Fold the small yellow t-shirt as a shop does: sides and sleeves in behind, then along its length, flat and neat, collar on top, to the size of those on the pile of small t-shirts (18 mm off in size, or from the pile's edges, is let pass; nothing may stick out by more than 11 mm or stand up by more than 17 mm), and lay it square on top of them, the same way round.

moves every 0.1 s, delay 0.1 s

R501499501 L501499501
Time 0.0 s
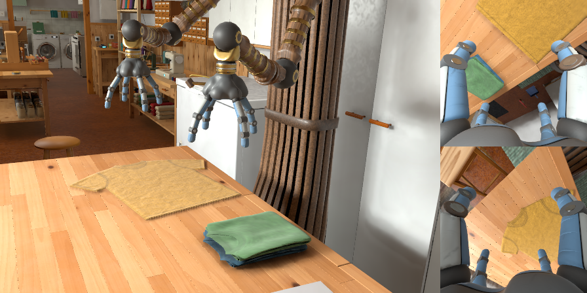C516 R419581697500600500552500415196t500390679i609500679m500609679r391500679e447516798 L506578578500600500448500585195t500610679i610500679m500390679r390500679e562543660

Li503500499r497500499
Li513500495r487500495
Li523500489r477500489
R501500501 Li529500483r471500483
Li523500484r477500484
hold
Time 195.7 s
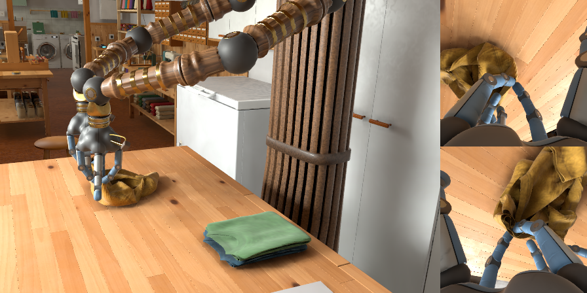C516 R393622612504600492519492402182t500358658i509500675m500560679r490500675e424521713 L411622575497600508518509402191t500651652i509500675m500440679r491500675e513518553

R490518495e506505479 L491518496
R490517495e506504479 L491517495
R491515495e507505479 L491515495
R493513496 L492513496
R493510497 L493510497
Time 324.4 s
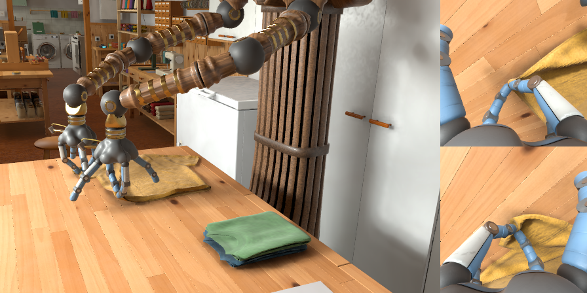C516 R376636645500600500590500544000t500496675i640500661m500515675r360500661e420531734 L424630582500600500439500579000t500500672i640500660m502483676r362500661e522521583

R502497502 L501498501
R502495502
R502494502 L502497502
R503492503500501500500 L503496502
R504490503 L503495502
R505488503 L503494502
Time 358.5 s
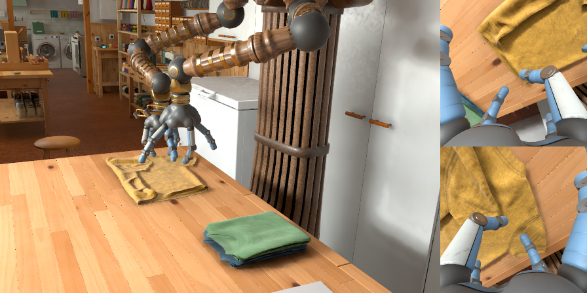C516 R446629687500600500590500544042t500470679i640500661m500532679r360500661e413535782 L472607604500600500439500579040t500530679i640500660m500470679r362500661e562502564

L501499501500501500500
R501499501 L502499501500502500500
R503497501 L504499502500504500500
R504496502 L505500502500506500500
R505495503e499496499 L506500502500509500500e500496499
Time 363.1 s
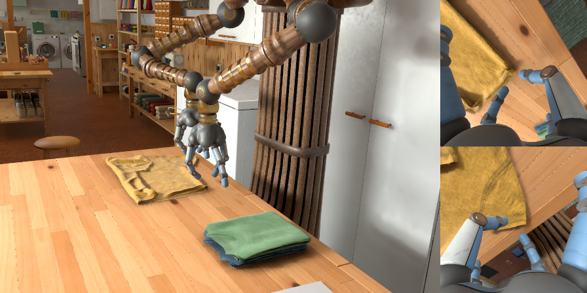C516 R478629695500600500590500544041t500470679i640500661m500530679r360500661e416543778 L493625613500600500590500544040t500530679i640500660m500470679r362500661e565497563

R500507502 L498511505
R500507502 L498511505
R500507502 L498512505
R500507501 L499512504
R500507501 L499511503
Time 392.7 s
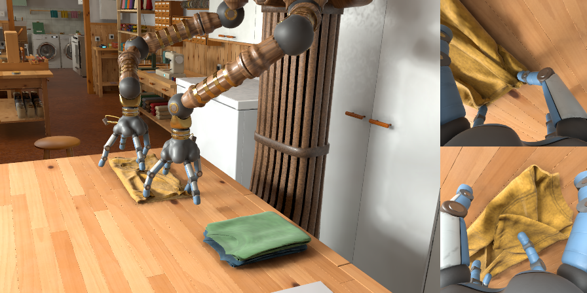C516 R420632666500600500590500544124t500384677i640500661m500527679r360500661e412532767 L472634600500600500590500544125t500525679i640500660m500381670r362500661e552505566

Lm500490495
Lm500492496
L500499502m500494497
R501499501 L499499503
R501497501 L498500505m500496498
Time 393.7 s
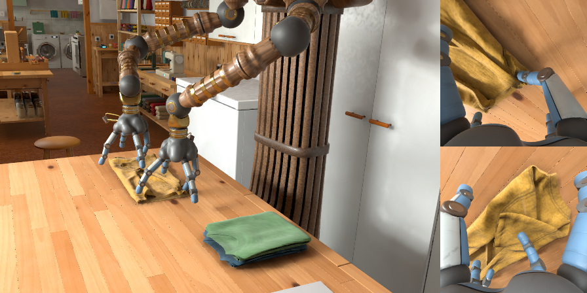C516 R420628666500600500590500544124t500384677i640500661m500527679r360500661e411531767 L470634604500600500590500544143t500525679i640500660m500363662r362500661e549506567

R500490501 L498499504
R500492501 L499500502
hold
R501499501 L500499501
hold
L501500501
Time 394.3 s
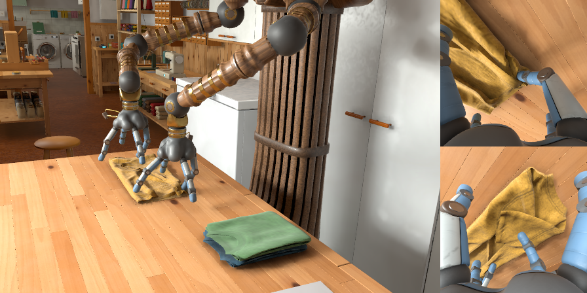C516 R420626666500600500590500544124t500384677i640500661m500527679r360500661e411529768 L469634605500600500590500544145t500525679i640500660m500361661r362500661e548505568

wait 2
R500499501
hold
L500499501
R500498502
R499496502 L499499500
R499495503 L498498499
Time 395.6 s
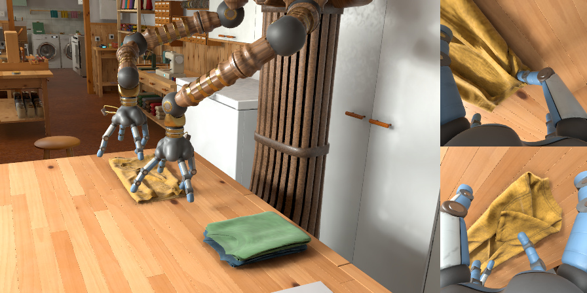C516 R418621668500600500590500544124t500384677i640500661m500527679r360500661e410526770 L466634603500600500590500544145t500525679i640500660m500361661r362500661e547506568

R495487505 L495499498
R496487505 L494499497
R496487505 L494499497
R496487505 L494499497
R496487505 L493500497
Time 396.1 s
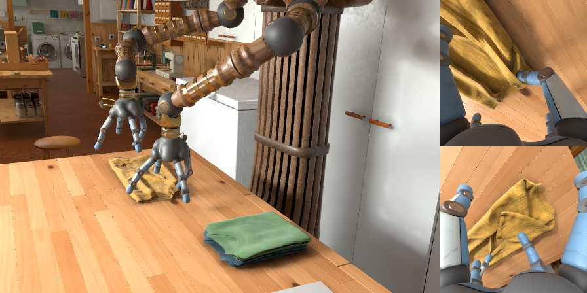C516 R416614670500600500590500544124t500384677i640500661m500527679r360500661e409523773 L463633601500600500590500544145t500525679i640500660m500361661r362500661e545506569

R496488505 L493500496e491500503
R496488505 L493499496e492502503
R496487505 L492499496e493504503
R496487505 L492500497e493503503
R496487505 L493500497
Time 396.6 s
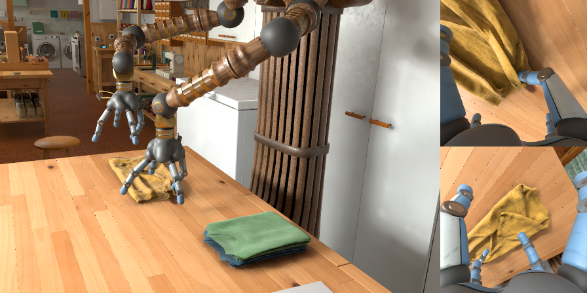C516 R413608672500600500590500544124t500384677i640500661m500527679r360500661e407519776 L459634598500600500590500544145t500525679i640500660m500361661r362500661e542507570

R496487505e498491501 L494499496
R496487505e498491501 L495499497
R496488504e498492501 L496500498
R496488505 L496499498
R496487505 L497497498
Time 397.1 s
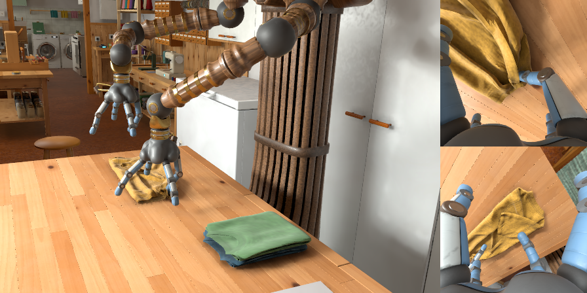C516 R410600675500600500590500544124t500384677i640500661m500527679r360500661e406514778 L455634596500600500590500544145t500525679i640500660m500361661r362500661e540507570

R497488505 L498494499
R497489504 L498491499
R497490503 L498489499
R498491503 L499488499
R498493503 L500489499
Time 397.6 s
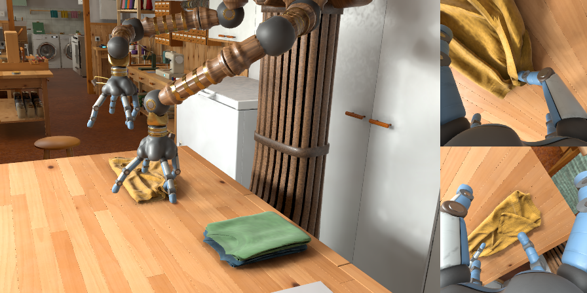C516 R408595676500600500590500544124t500384677i640500661m500527679r360500661e406512781 L454630595500600500590500544145t500525679i640500660m500361661r362500661e541505570

R499495503 L500491500
R500497502 L500494501
R500498501 L500496501
Le495499502
L501499500
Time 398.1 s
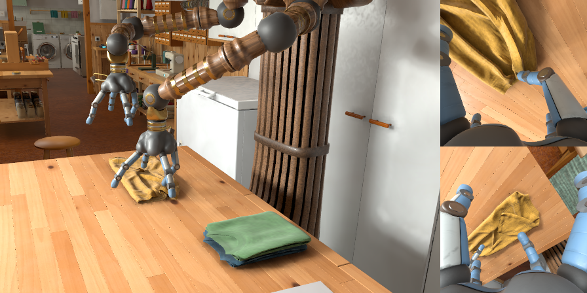C516 R408593677500600500590500544124t500384677i640500661m500527679r360500661e406511781 L454626595500600500590500544145t500525679i640500660m500361661r362500661e541503570

hold
hold
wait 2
Lt500505500
Lt500509499
Lt500517504
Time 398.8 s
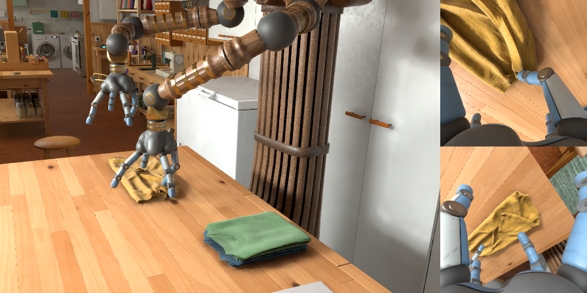C516 R408593677500600500590500544124t500384677i640500661m500527679r360500661e406511781 L454626595500600500590500544149t500530679i640500660m500361661r362500661e541503570

Lt500522505
Lt500522504
Lt500522503
Lt500523501
Lt500523500
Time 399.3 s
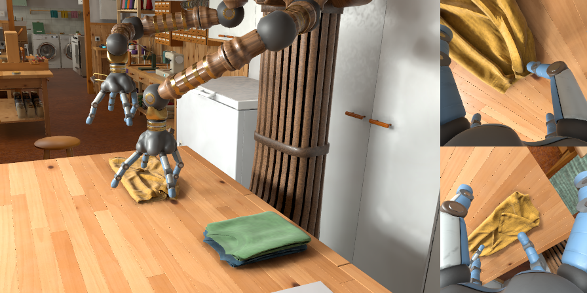C516 R408593677500600500590500544124t500384677i640500661m500527679r360500661e406511781 L454626595500600500590500544179t500560684i640500660m500361661r362500661e541503570

Lt500519498
Lt500518497
Lt500516496
Lt500515496
hold
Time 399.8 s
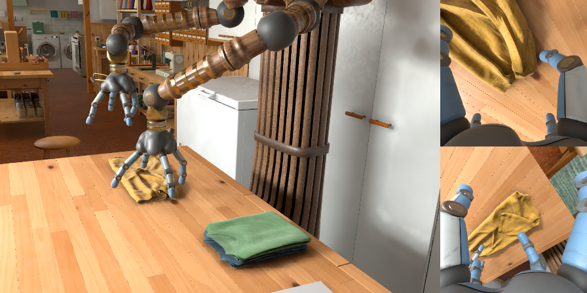C516 R408593677500600500590500544124t500384677i640500661m500527679r360500661e406511781 L454626595500600500590500544195t500591681i640500660m500361661r362500661e541503570

Lt500503498
hold
Lt500498500
hold
Lt500499500
Rt500506501m500506500
Rt500520507
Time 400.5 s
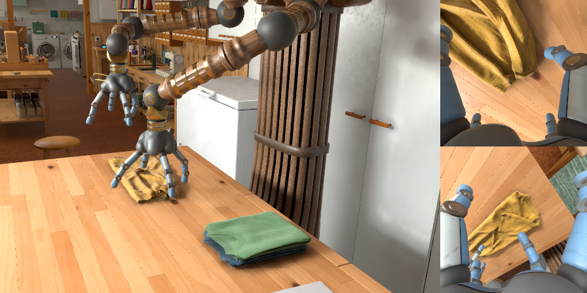C516 R408593677500600500590500544123t500385677i640500661m500528679r360500661e406511781 L454626595500600500590500544195t500595679i640500660m500361661r362500661e541503570

Rt500526508m500506499
Rt500526506m500507500
Rt500527504
Rt500527502
Rt500527500
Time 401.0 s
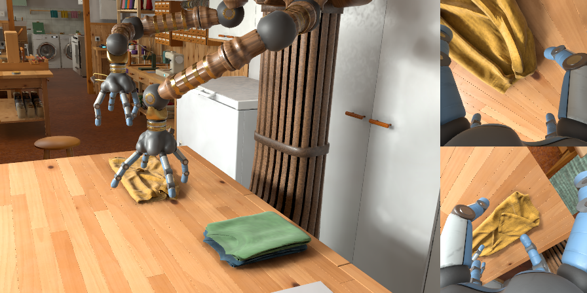C516 R408593677500600500590500544091t500427687i640500661m500537679r360500661e406511781 L454626595500600500590500544195t500594679i640500660m500361661r362500661e541503570

Rt500525498
Rt500519496
Rt500514496
Rt500511495
Rt500509496
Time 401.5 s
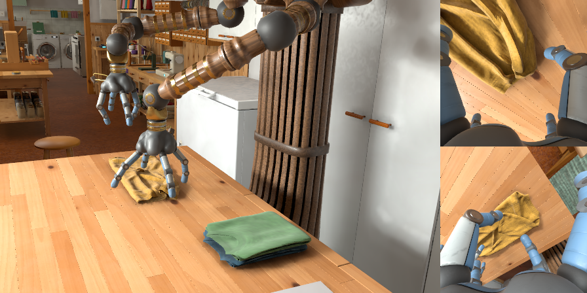C516 R408593677500600500590500544061t500457682i640500661m500537679r360500661e406511781 L454626595500600500590500544195t500594679i640500660m500361661r362500661e541503570

Rt500505497
Lt500494500m500507505
Lt500478504m500511508
Lt500478503m500513508
Lt500478502m500513508
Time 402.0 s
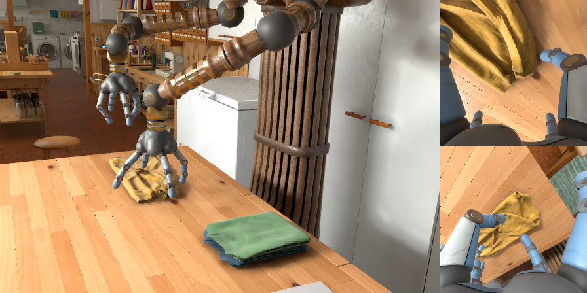C516 R408593677500600500590500544056t500463679i640500661m500537679r360500661e406511781 L454626595500600500590500544187t500577682i640500660m500370668r362500661e541503570

Lt500478500m500514507
Lt500478499m500514507
Lt500478497m500514506
Lt500478496m500514506
Lt500480495m500514505
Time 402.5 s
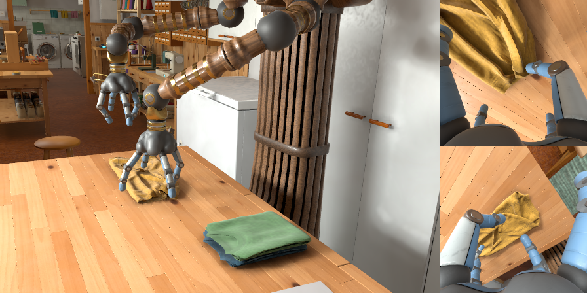C516 R408593677500600500590500544056t500463679i640500661m500537679r360500661e406511781 L454626595500600500590500544133t500543679i640500660m500391678r362500661e541503570

Lt500489497m500515504
Lt500498501m500515504
Lt500503502m500515503
Lt500502502m500515502
Lm500515502
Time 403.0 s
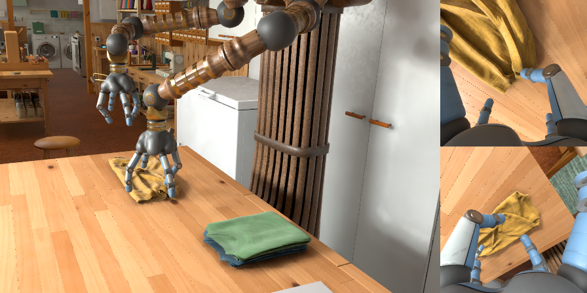C516 R408593677500600500590500544056t500463679i640500661m500537679r360500661e406511781 L454626595500600500590500544102t500535678i640500660m500413683r362500661e541503570

R501500501 L501499501m500515501
R501501501500501500500 Lm500515500
R501501500500503500500 L501498502m500515500
R501502500500504500500 L501498502500501500500m500515499
R502502500500505500500 L501497502m500515499
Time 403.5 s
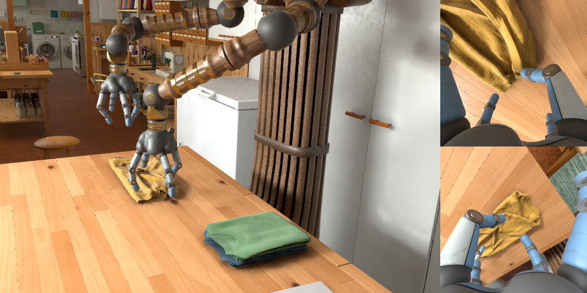C516 R408594677500600500592500540056t500462679i640500661m500537679r360500661e406511781 L454626595500600500590500543080t500535679i640500660m500435684r362500661e541502570

R502503499500507500500 L502497502500501500500m500514498
R502504498500508500500 L502497503500501500500m500514498
R503505498500509501500 L502496504500502500500m500514497
R503506498500510501500 L502495504500502500500m500513497
R503507497500512500500 L502495504500502500500m500511498
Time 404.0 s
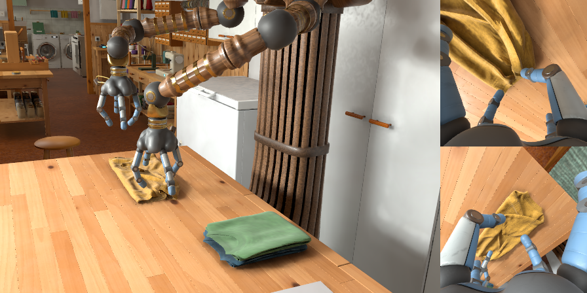C516 R409597675500600500597500525056t500462679i640500661m500537679r360500661e406514779 L454624596500600500591500541058t500535679i640500660m500457680r362500661e541501569

R503508497500513500500 L502496504500502500500m500509499
R503508497499513500500e501506494 L502496504500502500500
R503508497499513500500 L503496505500502500500
R503507497500514500500 L503495506500502500500
R503507497500514500500 L502496505500502500500
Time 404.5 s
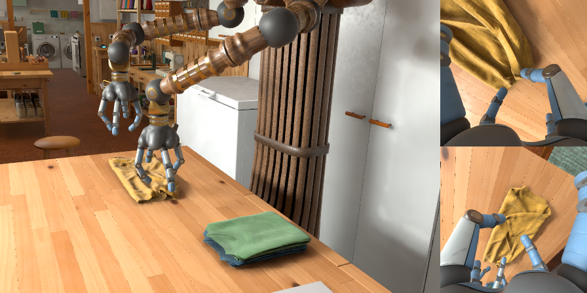C516 R410601673500600500600500499056t500462679i640500661m500537679r360500661e407518777 L455622598500600500593500537050t500535679i640500660m500465679r362500661e542500569

R503508497500513500500 L502497505500502500500
R503508497500513500500 L502497505500503500500
R503508497500514500500 L502497505
R503508497500514500500 L503498506500502500500e494498502
R503507497500513501500 L503498506499503500500
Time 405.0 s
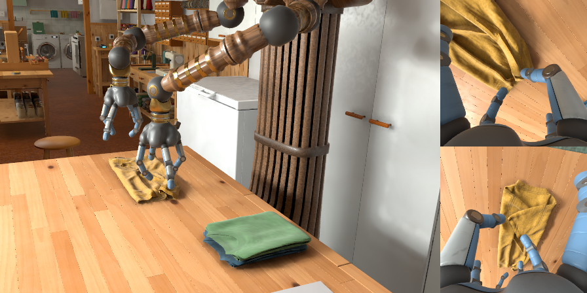C516 R411606671500600500596500471056t500462679i640500661m500537679r360500661e409523775 L456621601500600500595500532049t500535679i640500660m500466679r362500661e542498569

R503507498500513501500 L502498505
R504508498500513500500 L502499505500502500500
R503508497500513500500e502506494 L503499505500503500500
R503508497500513500500 L503499505500504500500
R503508497500514500500 L502500505500504500500
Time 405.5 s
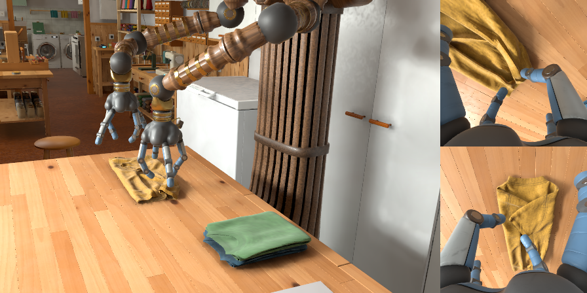C516 R412610669500600500586500450056t500462679i640500661m500537679r360500661e410527772 L457621603500600500596500528049t500535679i640500660m500466679r362500661e541497569

R503508497499514500500 L502500506500504500500
R503508497499513500500 L502499506500504500500
R503507497500513500500 L502499506500504500500
R503507497500513500500 L503500506500504500500
R503508497500513501500 L503500506500504500500
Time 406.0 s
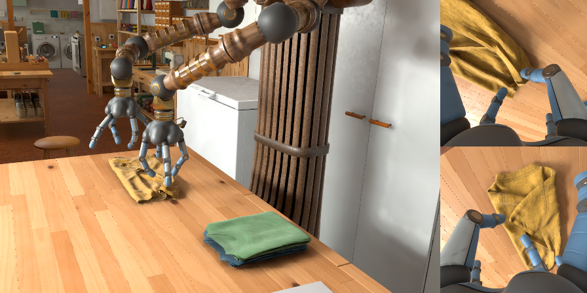C516 R414615667500600500571500429056t500462679i640500661m500537679r360500661e412533770 L458621606500600500598500520049t500535679i640500660m500466679r362500661e541497569

R503507497500513501500 L502500506500504500500
R503507498500512500500e503506494 L502500506500504500500
R502506498500511500500e502504494 L502500505500504500500
R502505498500510500500 L502500504500503500500
R503504498500508500500 L502500504500502500500
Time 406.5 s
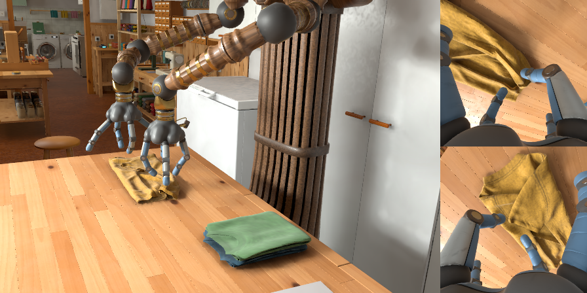C516 R415619665500600501553500415056t500462679i640500661m500537679r360500661e414536768 L459621608500600500599500513049t500535679i640500660m500466679r362500661e540497569

R502504499499506500500 L501500504500502500500
R501503500499505500500 L501500504500502500500
R501502500500505500500
R501501500 L501499502500501500500
R501501500500501500500 L501499502
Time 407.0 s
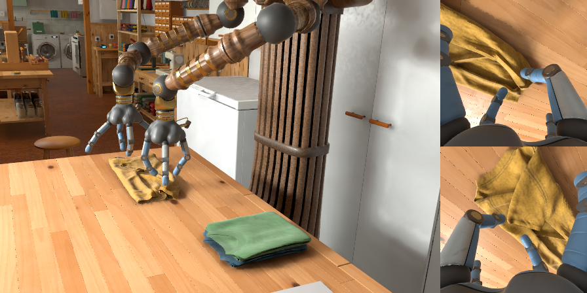C516 R415620664500600500544500410056t500462679i640500661m500537679r360500661e415538768 L459621609500600500600500510049t500535679i640500660m500466679r362500661e540498570

hold
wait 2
Lt500493500m500507500
hold
Lt500494500
hold
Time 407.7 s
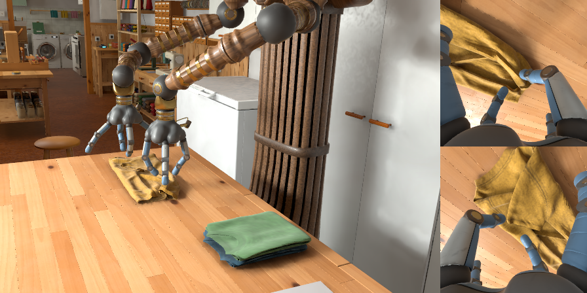C516 R415621664500600500544500410056t500462679i640500661m500537679r360500661e415538768 L459621609500600500600500510038t500529679i640500660m500471679r362500661e540498570

hold
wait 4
R501501502 L501501500
R500503502500501501500 L501502500
R499506502 L501505499
R499508502 L500508498
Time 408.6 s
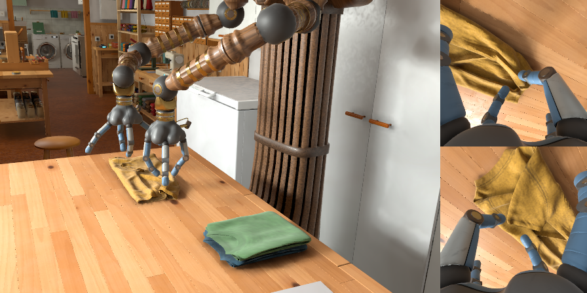C516 R415622664499600500543501410056t500462679i640500661m500537679r360500661e415539768 L459622609500600500600500510035t500527679i640500660m500472679r362500661e540498570

R499510502 L500509498e496506502
R500511502 L500509498e493504503
R500511502 L501510499e494507503
R500511501 L501510500e497509502
R500511501 L501510501e495511503
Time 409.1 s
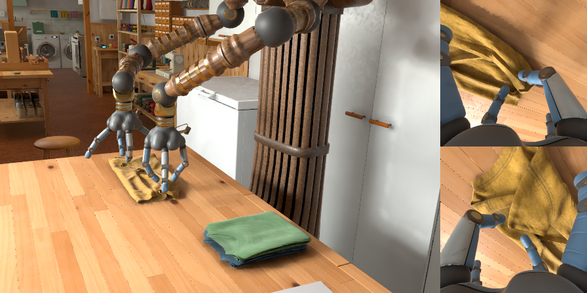C516 R414628664500600500543500410056t500462679i640500661m500537679r360500661e416542768 L459628607500600500600500510035t500527679i640500660m500472679r362500661e539501570

R501512501 L501510501
R501511501 L500509501
R501509501 L500508501
R501506501 L501506501
R500504501 L501504501
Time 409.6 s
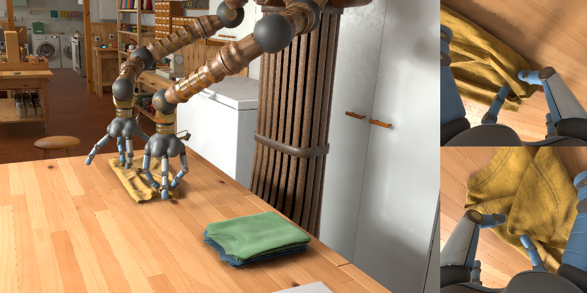C516 R414634664500600500543501410056t500462679i640500661m500537679r360500661e418544767 L459633607500600500600500510035t500527679i640500660m500472679r362500661e539505571

hold
hold
R501499501
hold
Rt500509502m500494501
Rt500511500
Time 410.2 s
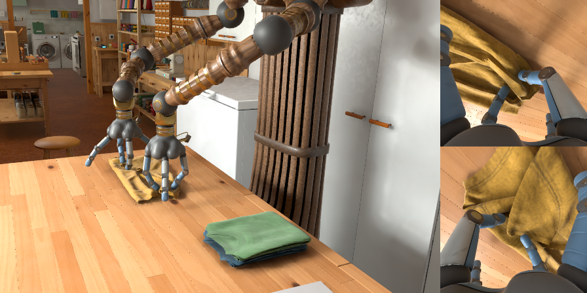C516 R414634664500600500543500410049t500467680i640500661m500535679r360500661e418545767 L459634607500600500600500510035t500527679i640500660m500472679r362500661e539505571

Rt500511500m500492499
Rt500513498m500489497
Rt500513498m500489497
Rt500514496m500490497
Rt500516494m500490496
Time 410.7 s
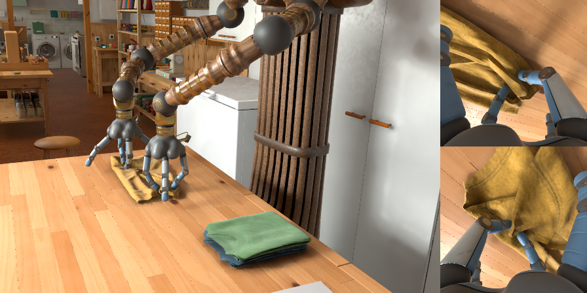C516 R414634664500600500543500410018t500485678i640500661m500523677r360500661e418545767 L459634607500600500600500510035t500527679i640500660m500472679r362500661e539505571

Rt500516493m500490496
Rt500516492m500490496
Rt500515491m500491496
Rm500490496
hold
